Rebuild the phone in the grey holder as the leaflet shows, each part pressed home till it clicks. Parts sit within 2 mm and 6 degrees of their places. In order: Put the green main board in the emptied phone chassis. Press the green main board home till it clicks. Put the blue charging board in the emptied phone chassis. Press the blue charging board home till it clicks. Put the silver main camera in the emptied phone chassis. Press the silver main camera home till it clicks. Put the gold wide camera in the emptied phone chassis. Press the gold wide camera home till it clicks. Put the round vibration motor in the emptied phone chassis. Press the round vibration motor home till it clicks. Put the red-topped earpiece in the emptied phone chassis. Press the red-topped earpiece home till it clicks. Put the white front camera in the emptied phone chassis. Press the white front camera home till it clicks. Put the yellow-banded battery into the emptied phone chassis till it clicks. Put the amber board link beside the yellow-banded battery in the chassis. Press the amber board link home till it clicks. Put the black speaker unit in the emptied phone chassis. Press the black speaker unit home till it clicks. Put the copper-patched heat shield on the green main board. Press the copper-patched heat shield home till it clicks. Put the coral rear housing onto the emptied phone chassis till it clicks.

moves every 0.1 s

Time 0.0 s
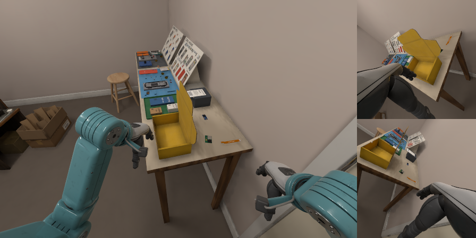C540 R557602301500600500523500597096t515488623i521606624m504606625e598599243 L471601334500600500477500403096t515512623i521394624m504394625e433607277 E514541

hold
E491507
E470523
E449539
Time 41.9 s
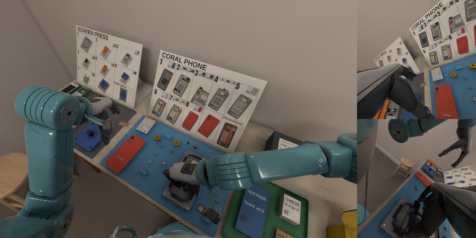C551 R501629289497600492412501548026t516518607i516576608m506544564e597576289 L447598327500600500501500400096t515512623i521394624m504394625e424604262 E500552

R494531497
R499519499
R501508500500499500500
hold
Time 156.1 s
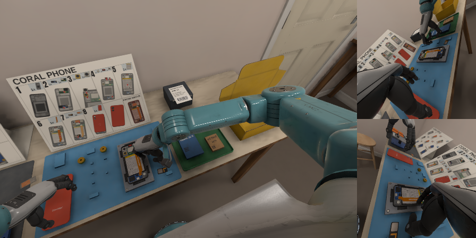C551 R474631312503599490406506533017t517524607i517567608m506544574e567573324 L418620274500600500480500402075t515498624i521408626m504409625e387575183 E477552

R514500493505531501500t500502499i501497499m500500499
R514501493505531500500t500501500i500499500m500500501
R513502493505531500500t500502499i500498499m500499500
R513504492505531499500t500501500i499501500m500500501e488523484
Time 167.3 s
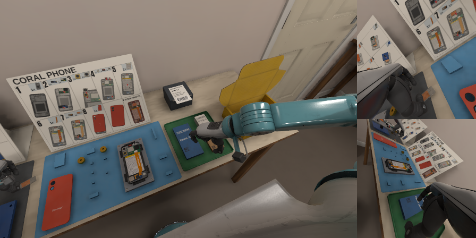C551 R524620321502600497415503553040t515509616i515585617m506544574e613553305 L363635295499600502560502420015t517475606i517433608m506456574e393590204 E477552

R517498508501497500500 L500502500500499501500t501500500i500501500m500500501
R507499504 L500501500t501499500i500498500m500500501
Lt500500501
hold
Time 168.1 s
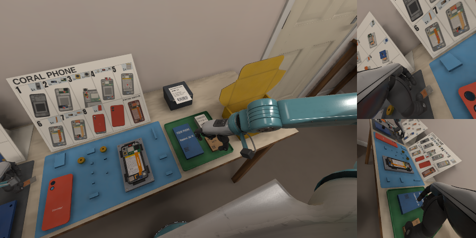C551 R527619323502600497414503551040t515509616i515585617m506544574e617549302 L363639295499600502561502421014t517474606i517432607m506456574e395591204 E477552

L501521500
L501518499
L501512499
L500506500
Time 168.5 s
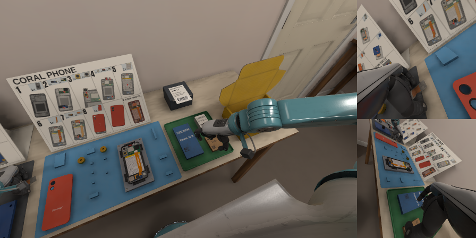C551 R527619323502600497414503551040t515509616i515585617m506544574e617549302 L363646295499600502560502420014t517474606i517432607m506456574e397593204 E477552

hold
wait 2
Lt500495500i500504500
hold
Li500504500
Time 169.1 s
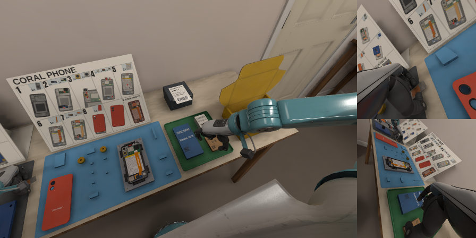C551 R527619323502600497414503551040t515509616i515585617m506544574e616549302 L363646295499600502560502420010t517471606i518435607m506456574e397593205 E477552

Li501504501
Lt500502500i500500501
L500501500t500501499i500502499m500500499
Lt500499499i500502498m500500497
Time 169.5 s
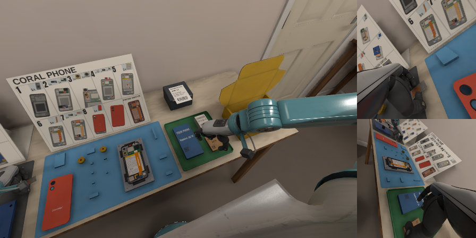C551 R527619323502600497414503551040t515509616i515585617m506544574e616549302 L363646295499600502560502420009t517471606i518436608m506457574e397593204 E477552

Lt501497499i501504499
Lm500500497
L500501500m500500497
Lm500500497
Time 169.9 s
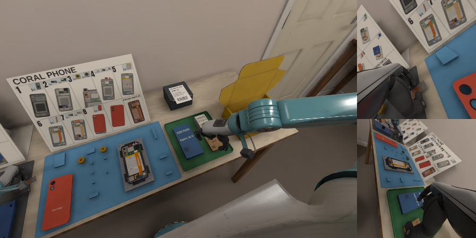C551 R527619323502600497414503551040t515509616i515585617m506544574e616549302 L363646295499600502560502420009t518470606i518437608m506456570e397593204 E477552

Lt500498499m500500497
hold
L500501500m500500497
L500496500
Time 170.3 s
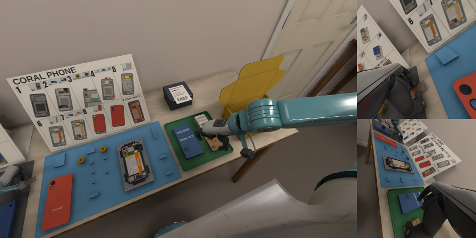C551 R527619323502600497414503551040t515509616i515585617m506544574e616549302 L363646295499600502560502420008t518470606i518437608m506456566e397593204 E477552

L501489500
L504482502500501500500i500504498m500499498
L509480503
L517481506500502500500
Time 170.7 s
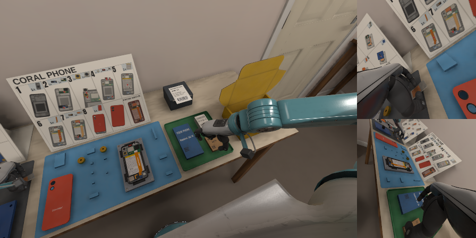C551 R527619323502600497414503551040t515509616i515585617m506544574e617549302 L366639296499600502559502419009t518470606i518437608m506455564e395592204 E477552

L525484509500502500500
L534488513500503500500
L540492515500503500500
L545496516500504500500
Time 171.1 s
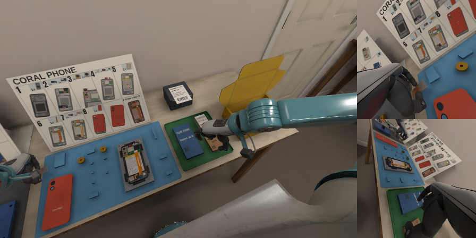C551 R527619323502600497414503551040t515509616i515585617m506544574e617549302 L380634302498600502556503417009t518470606i518437608m506455564e398594207 E477552

L548498517500504500500
L550499518500504500500
L550500518500503499500
L550500518500503499500
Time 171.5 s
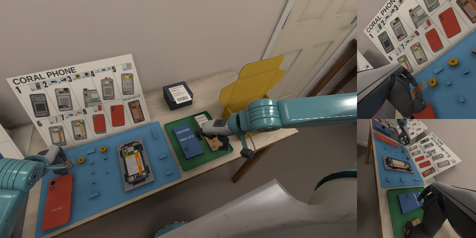C551 R527619323502600497414503551040t515509616i515585617m506544574e617549302 L401634309499600502551502414009t518470606i518437608m506455564e406600214 E477552

L550500518500504500500
L550500518500504500500
L550500518500504500500e522507523
L550500518500504500500e523505524
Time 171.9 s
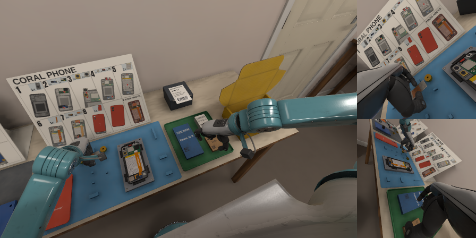C551 R527619323502600497414503551040t515509616i515585617m506544574e616549302 L422634317499600502547502412009t518470606i518437608m506455564e416604224 E477552

L550500518500504500500e525504523
L550500518500504500500e521501525
L550501517500504500500e510495528
L546503516500503499500e507492527
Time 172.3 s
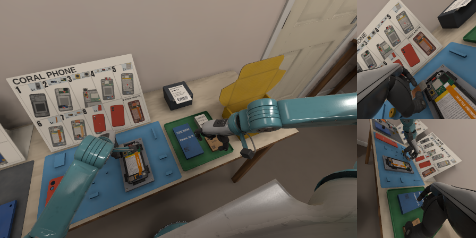C551 R527619323502600497414503551040t515509616i515585617m506544574e616549302 L443634325498600502541502409009t518470606i518437608m506455564e423604235 E477552

L540506514500503499500e513495522
L529509510e514499513
L516511506
L506508503
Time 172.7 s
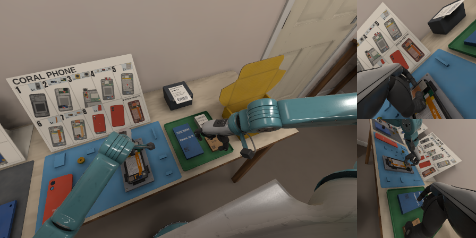C551 R527619323502600497414503551040t515509616i515585617m506544574e616549302 L453638328499600502540502408009t518470606i518437608m506455564e428603241 E477552

hold
L500501499500501500500
hold
hold
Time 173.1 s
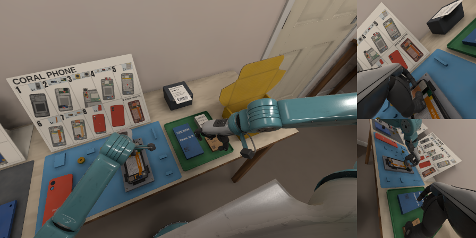C551 R527619323502600497414503551040t515509616i515585617m506544574e617549302 L453638328499600502539502408009t518470606i518437608m506455564e428603241 E477552

L500502499500501499500
L500505499501503499500
L500505499
L500504499
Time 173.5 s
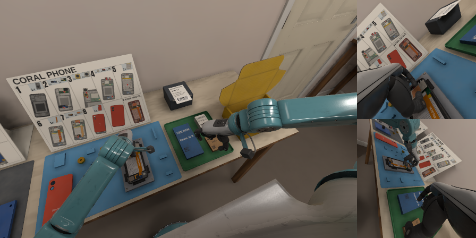C551 R527619323502600497414503551040t515509616i515585617m506544574e617549302 L453640328500600503536503407009t518470606i518437608m506455564e428603240 E477552

L500503500
L499503500
hold
L500500500t500497499i501504499
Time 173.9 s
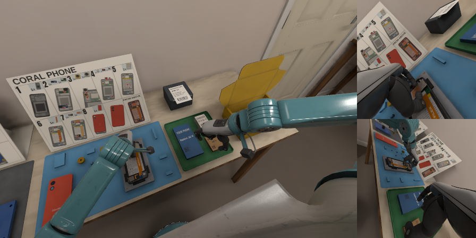C551 R527619323502600497414503551040t515509616i515585617m506544574e617549302 L453641328500600503537503407008t518469606i518437608m506455564e427603239 E477552

hold
hold
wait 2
L501500500
hold
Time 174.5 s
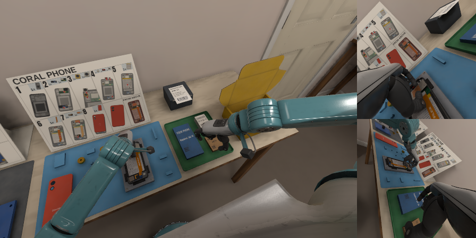C551 R527619323502600497414503551040t515509616i515585617m506544574e617549302 L453640328500600503537503407008t518469606i518437608m506455564e428603240 E477552

hold
L501500499500500499500t500499500i500502499
L501500499500500498500t501500500i500501500
Lt500501500i500499500
L500499500t500502500i500498500
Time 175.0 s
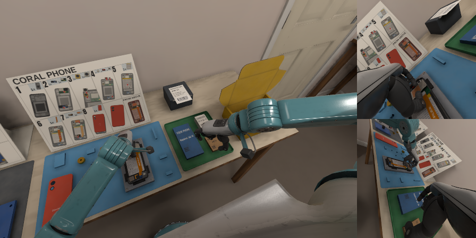C551 R527619323502600497414503551040t515509616i515585617m506544574e617549302 L454640328502600503537502407008t518469606i518436609m506455564e427603239 E477552

L500495499499500498500t500503500i500497500
L500490498497500496500t500504500i500497500
L502488492495500492500t499509501i499492499m500501504
L506488487494500489500t497512502i498488499m500500506e491497500
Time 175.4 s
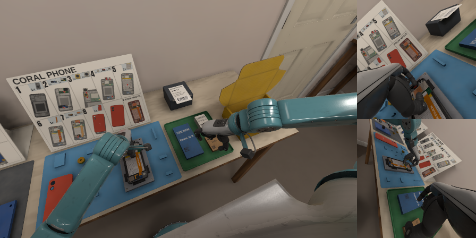C551 R527619323502600497414503551040t515509616i515585617m506544574e617549302 L454637326508600499536496407015t518474606i518432609m506456565e427603240 E477552

L507492484493499489500t496516509i497484507m500500506e487496499
L506496485494499491500i498488508m500500506e491498498
L504500490496500494500t499507505
Lt499503502i500498502m500501503
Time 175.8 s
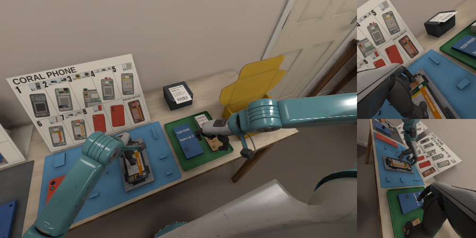C551 R527619323502600497414503551040t515509616i515585617m506544574e617549302 L457635320521597492536485408038t514489615i515416616m506456573e423602238 E477552

L500500500t500501501
Lt501501501m500500501
hold
hold
L500501500
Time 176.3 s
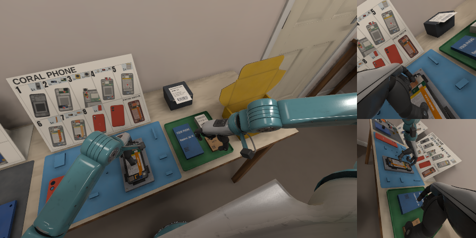C551 R527619323502600497414503551040t515509616i515585617m506544574e617549302 L457635320521597491536484408040t515491616i515415616m506456574e423602238 E477552

L500505500
L501509499500500501500
L501510499
L501509499
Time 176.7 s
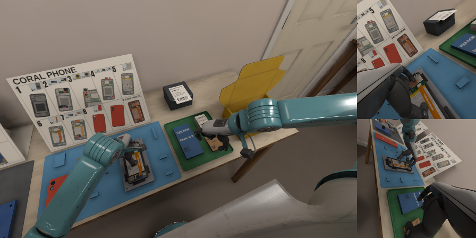C551 R527619323502600497414503551040t515509616i515585617m506544574e617549302 L457637321520598492536485408040t515491616i515416615m506456574e423603238 E477552

L502510499
L502511498
Li501498503
Li501497503
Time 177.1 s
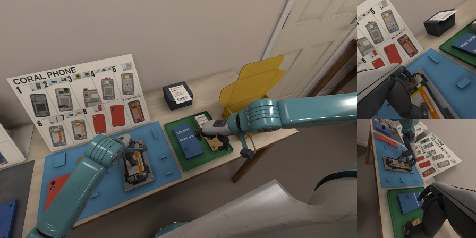C551 R527619323502600497414503551040t515509616i515585617m506544574e616549303 L457638321520598494536487408039t515491616i515418614m506456574e424603238 E477552

Li501496504
hold
Li501495504
Li501495503
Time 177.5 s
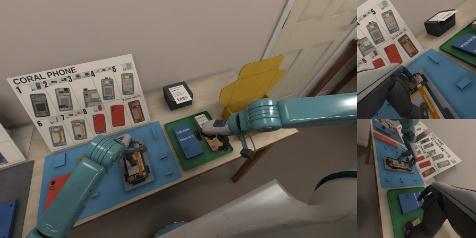C551 R527619323502600497414503551040t515509616i515585617m506544574e616549303 L457637321520598495536488408039t515491616i515418616m506456574e424603238 E477552

L502502498497500499500
L501491500499500500500i501494503
L500483501i501495502
L499479502i500500499
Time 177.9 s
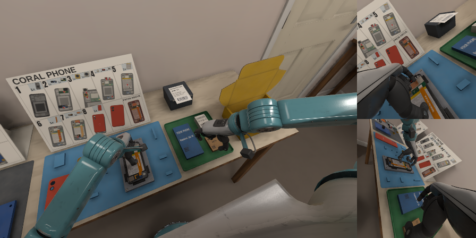C551 R527619323502600497414503551040t515509616i515585617m506544574e617549302 L457634321519598494537488408042t515491616i516412619m506456574e424603238 E477552

L500485500i499503498
L500494500500500500500
hold
hold
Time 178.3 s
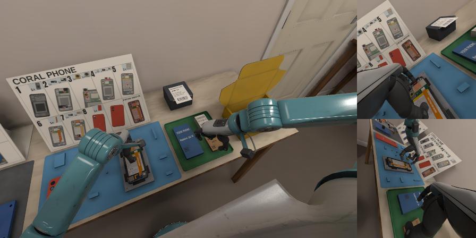C551 R527619323502600497414503551040t515509616i515585617m506544574e617549302 L457630321519598494537487408040t515491616i515415617m506456574e423602239 E477552

hold
Lt500501501i500499502m500500502
Lt501506505i501493506m499498516
Lt501513508i504485508m498486537
Lt499517507i505485506m498455547
Lt498514503i505488502m499441534
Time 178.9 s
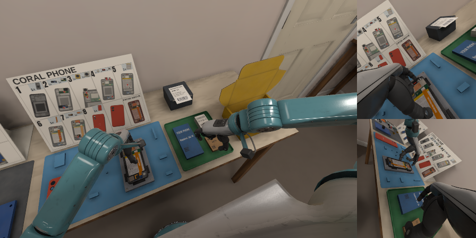C551 R527619323502600497414503551040t515509616i515585617m506544574e617549302 L457630321519598494537487408067t516503623i518400625m504443611e423602239 E477552

Lt501509500i503494499m500457514
Lt500504499m500475501
Lm500490499
hold
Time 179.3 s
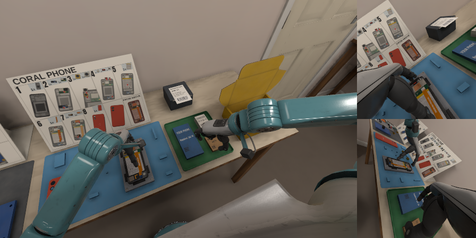C551 R527619323502600497414503551040t515509616i515585617m506544574e617549302 L457630321519598494537487408096t515512623i521397625m504396625e423602239 E477552

L500499500t500494501i500501500m500503500
L498496498500502500500t500488501i500507500m500510500
L494492496500505501500t500484501i500510500m500512500
L484493489501513502500t500488500i500508499m500512500
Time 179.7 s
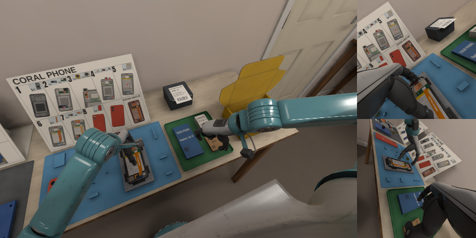C551 R527619323502600497414503551040t515509616i515585617m506544574e617549302 L456628320519598494534488407082t515501624i521405626m504403625e422602239 E477552

L473497483501522502500t500495500i501508499m500505500
L467500478501527502500t500497500i500505500m500505500
L465500476502530503500t500496500i500502500m500501500
L464500475503531503500t500499500i500501500m500503500
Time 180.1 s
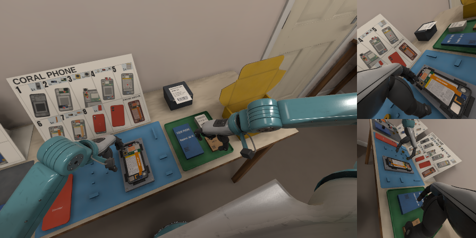C551 R527619323502600497414503551040t515509616i515585617m506544574e617549302 L444628312512599491499491400068t515494624i521412625m504410625e406597229 E477552

L463501474503530502500
L463501474503530502500m500502500
L463500474503530501500
L463500475503531501500
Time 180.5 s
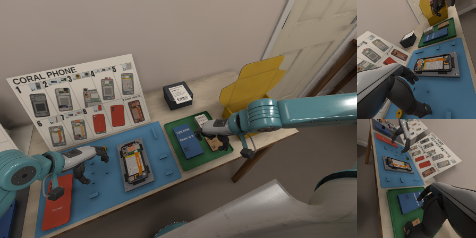C551 R527619323502600497414503551040t515509616i515585617m506544574e617549302 L428628301504600492456495410067t515494624i521412625m504412625e390586217 E477552

L463501475503531501500
L463501475503531500500
L463500474503530500500
L464500475504530500500
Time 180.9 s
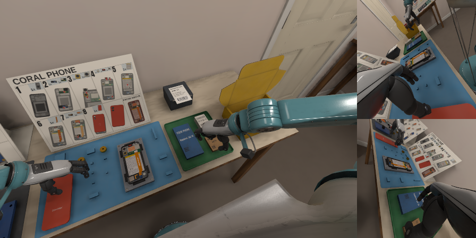C551 R527619323502600497414503551040t515509616i515585617m506544574e617549302 L413628290501600496422498437067t515494624i521412625m504412625e382576209 E477552

L466501476503528499500
L472501481502522499500
L480500486502514500500
L490500492501507500500
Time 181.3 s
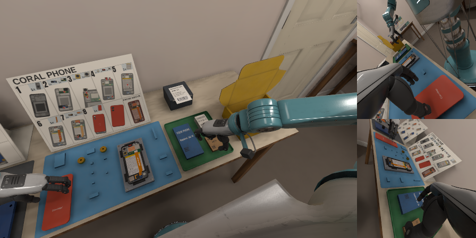C551 R527619323502600497414503551040t515509616i515585617m506544574e617549302 L401628282501600500406501465067t515494624i521412625m504412625e379572206 E477552

hold
L500501500
hold
L500500500
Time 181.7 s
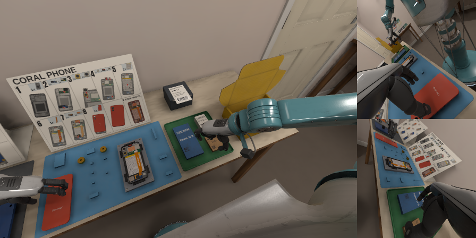C551 R527619323502600497414503551040t515509616i515585617m506544574e617549302 L400628281501600500406501466067t515494624i521412625m504412625e379572206 E477552

L500503500
L500511500
L500518500
L500521499
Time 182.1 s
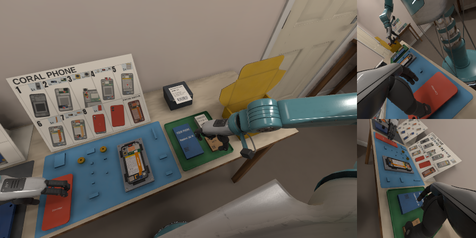C551 R527619323502600497414503551040t515509616i515585617m506544574e617549302 L400632281501600500406501466067t515494624i521412625m504412625e380573207 E477552

L500520500
L500515500
L499509500
L500504500
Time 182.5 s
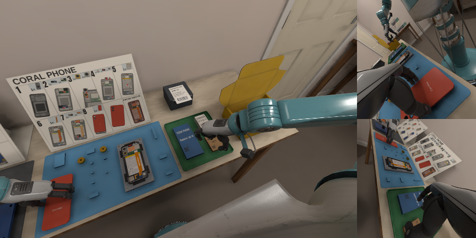C551 R527619323502600497414503551040t515509616i515585617m506544574e617549302 L400639281501600500406501466067t515494624i521412625m504412625e382576208 E477552

hold
hold
Lt500497500i500503500m500502500
Lt500495500i500506500m500505500
Lt500495500
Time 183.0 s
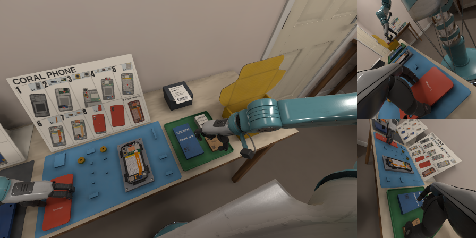C551 R527619323502600497414503551040t515509616i515585617m506544574e617549302 L400639281501600500406501466064t515493624i521415625m504413625e382576208 E477552

Lt500495500i500506500m499500500
L500501500t500495500i500505500m500499500
Lt500498500i500501500m500501500
Lt500494500i500504500m500503500
Lt500491500i500506500m500504500
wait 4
L500495500
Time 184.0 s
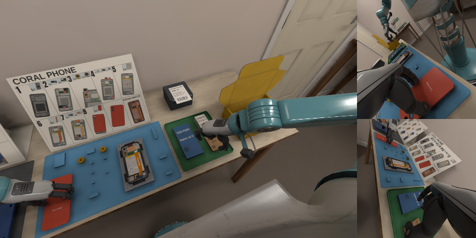C551 R527619323502600497414503551040t515509616i515585617m506544574e616549302 L400639281501600500406501466059t515491625i521418625m504415626e382576208 E477552

L502488500
L506482502500499501500
L510481505
L518482511
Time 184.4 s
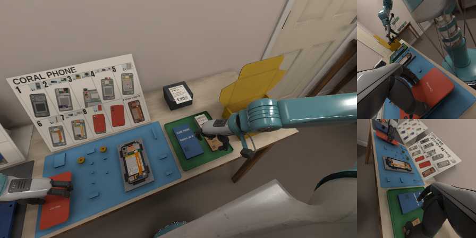C551 R527619323502600497414503551040t515509616i515585617m506544574e617549302 L402633282500600500406500465059t515491625i521418626m504415626e381574207 E477552

L526485516500499499500
L534489519
L539493523
L544497525500499500500
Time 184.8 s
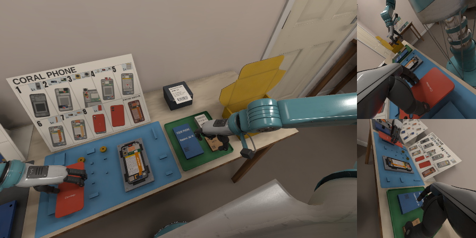C551 R527619323502600497414503551040t515509616i515585617m506544574e617549302 L415628290501600500406501465059t515490625i521418626m504415626e383578214 E477552

L547499527
L548499528501499500500
L548500528501498500500
L547501527
